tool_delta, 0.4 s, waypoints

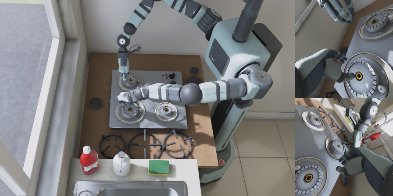R -38 1267 1034, 1 100 -1, 5 -1 -100, 13, tips 12 27 104, 20 52 105, 5 52 105, -8 34 55. L -33 1323 896, 2 100 1, 88 -1 -48, 43, tips 13 -11 104, 20 -67 105, 5 -67 105, -8 -34 56. Base. Camera 1429, 5 81 58, 100 -6 0

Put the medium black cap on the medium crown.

R500500500501500499501t500499500i500501500m500500500r500500499 L500500500499499500501t500500500i500499500m500500500r499500500 B500498576
